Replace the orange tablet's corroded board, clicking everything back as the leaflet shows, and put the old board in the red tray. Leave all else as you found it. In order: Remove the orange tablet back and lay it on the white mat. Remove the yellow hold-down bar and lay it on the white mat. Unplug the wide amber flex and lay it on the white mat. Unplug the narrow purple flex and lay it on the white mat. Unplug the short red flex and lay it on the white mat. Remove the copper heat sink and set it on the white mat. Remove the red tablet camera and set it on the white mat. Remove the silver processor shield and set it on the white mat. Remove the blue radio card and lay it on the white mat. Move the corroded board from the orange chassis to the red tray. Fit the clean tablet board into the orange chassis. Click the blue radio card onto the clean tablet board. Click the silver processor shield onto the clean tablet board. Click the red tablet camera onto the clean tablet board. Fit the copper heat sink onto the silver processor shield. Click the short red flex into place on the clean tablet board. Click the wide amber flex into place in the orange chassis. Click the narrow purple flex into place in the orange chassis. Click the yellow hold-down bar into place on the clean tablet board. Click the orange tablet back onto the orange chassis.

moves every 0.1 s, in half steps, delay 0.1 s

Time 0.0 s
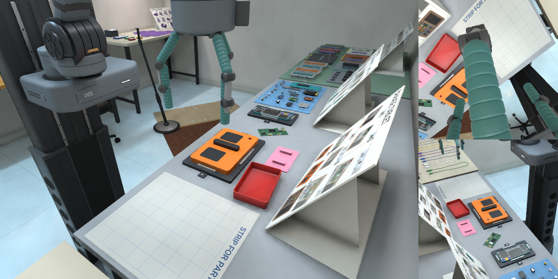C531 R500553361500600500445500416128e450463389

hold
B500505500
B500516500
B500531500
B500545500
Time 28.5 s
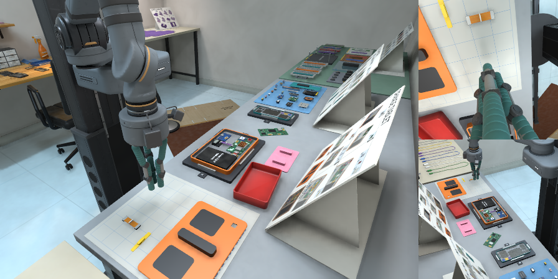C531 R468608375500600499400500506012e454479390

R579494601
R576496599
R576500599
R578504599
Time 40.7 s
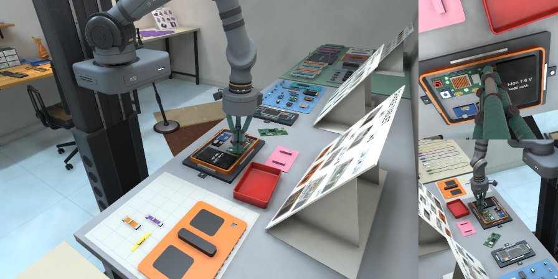C531 R524616420501600500494500400003e497490423

R469462464500500502500
R446464437
R429474416
R421484407
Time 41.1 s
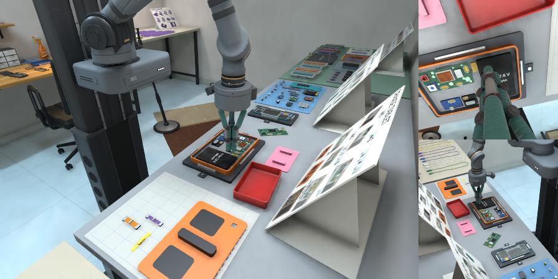C531 R516608410500600500494500400003e489483418

R418492404
R418498404498498500500
R418506404
R418512404
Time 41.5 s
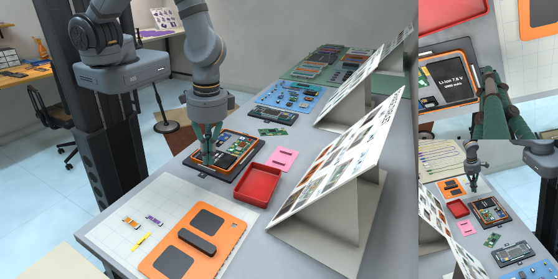C531 R498607390501600500495500400003e475480404

R420522404500500502500
R423530407
R434542421498498500500
R449548438
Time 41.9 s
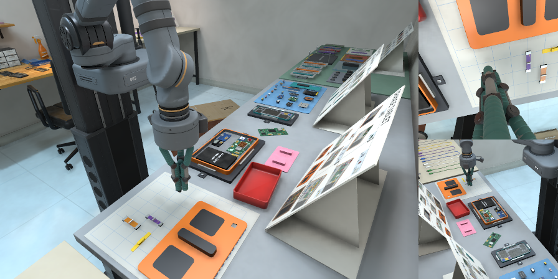C531 R481612369500600501495501400003e463484389

R471544464
R488534484
R500524498
R502516500
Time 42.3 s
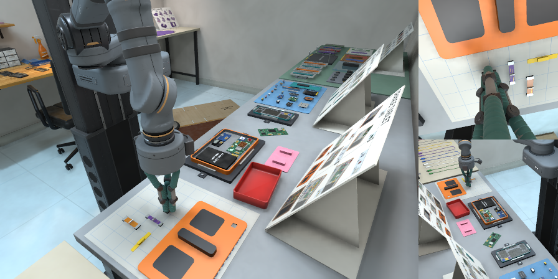C531 R475621363500600500496500400003e460492380

R502508500500500500500
R500502500
hold
hold
R500500500500500500510
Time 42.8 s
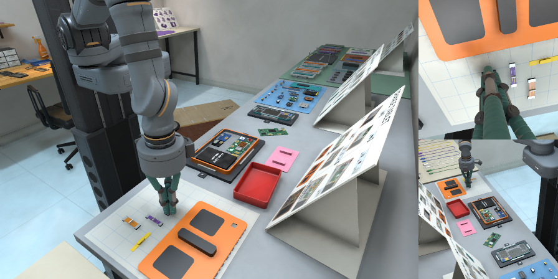C531 R476622363500600500496500400003e461494380

R500498500500500500506
hold
hold
hold
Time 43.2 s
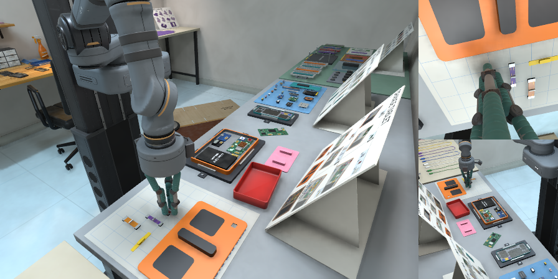C531 R476622363500600500496500400012e461494380

R500496500
R500482502
R503468505500502500500
R521454528500506500500
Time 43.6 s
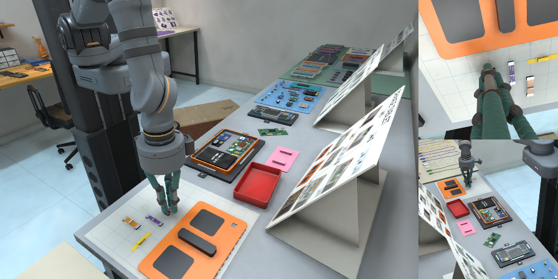C531 R476619363500600500496500400012e460492380

R541448554500512502500
R561456576500516502500e535462564
R570468590500520500500e544474568
R571478594500522500500e551478568
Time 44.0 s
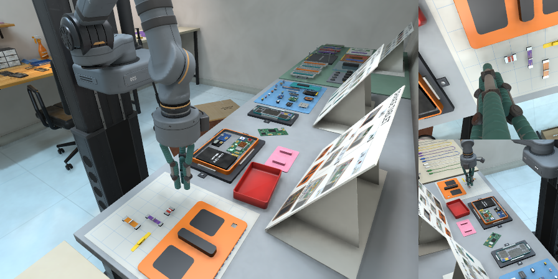C531 R486610375500600499486499401012e464484390

R574484596502522500500e554484565
R576490599502522500500e557490567
R576494599502522500500e556496565
R576498599502520500500e554502565
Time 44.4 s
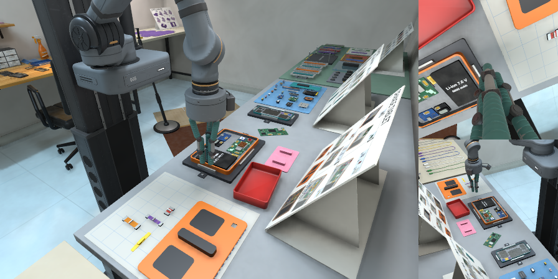C531 R501606397500600499470499405012e475480405

R576500597502522500500
R574506598500522500500
R576510597500522500500
R568514591502520500500
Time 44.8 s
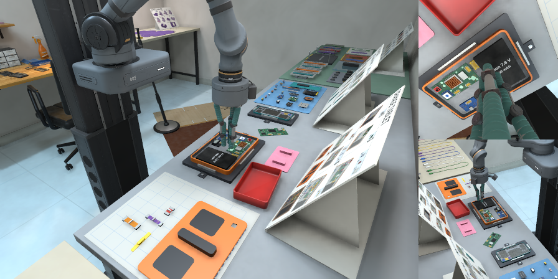C531 R517607418499600499455499411012e488481420

R559518577501516498500
R541522554501512498500
R526522531
R511514512502504500500
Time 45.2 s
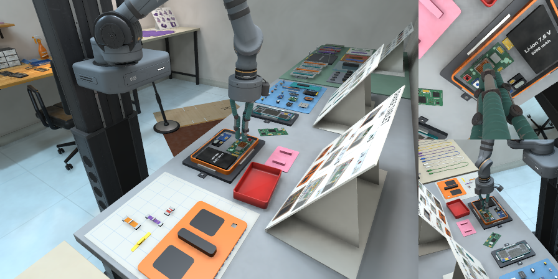C531 R529611433499600500446499416012e499486432

hold
R498500499500500498500
hold
R500500500
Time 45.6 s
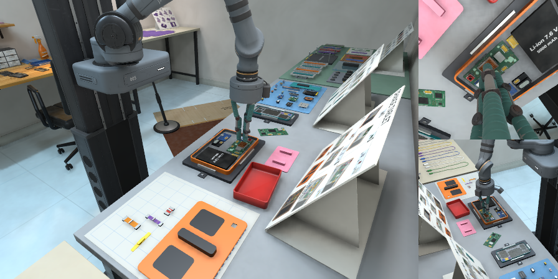C531 R529612433500600500445500417012e500487433

R502502500500500500521
R500506498
R500510498
R500512500
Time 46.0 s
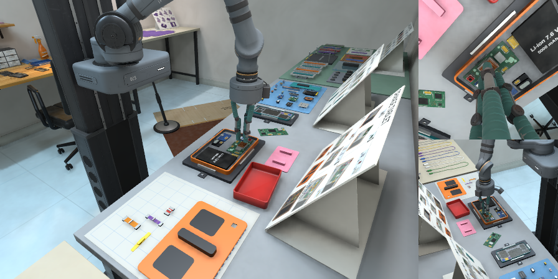C531 R529613433500600500445500417019e501487433

R500512500
R500512500
R500512500
R500512500
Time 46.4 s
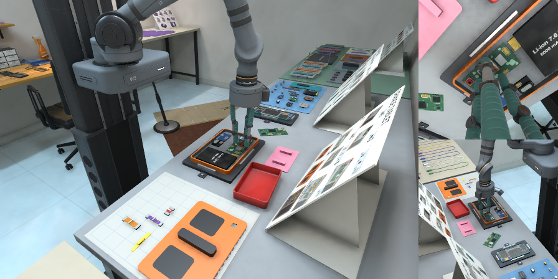C531 R529616433500600500445500417033e502489433

R500512500
hold
R500502500
hold
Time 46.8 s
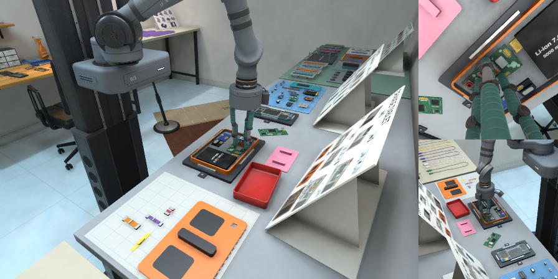C531 R529618433500600500445500417033e503491433

hold
R500500500500500500467
hold
hold
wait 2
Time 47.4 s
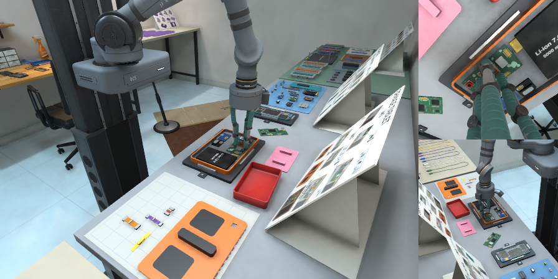C531 R529618433500600500445500417027e503491433

hold
hold
R500500500
R502500500
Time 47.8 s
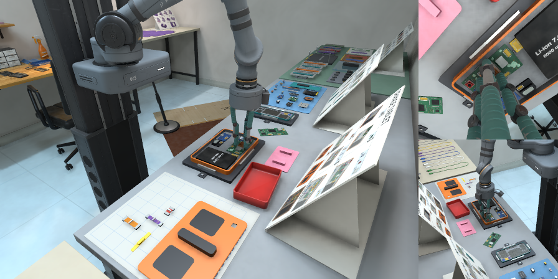C531 R529618433500600500445500417026e503491433

R506500501
R509498502
R508494500
R506490501
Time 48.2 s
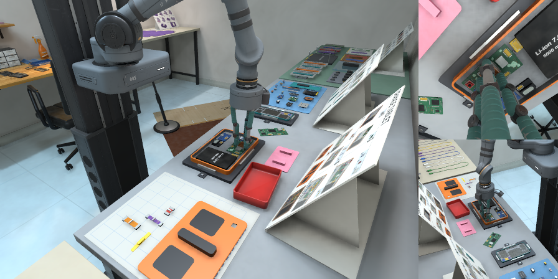C531 R529618433499600500445500417026e503491433

R502490500
R496492499
hold
hold
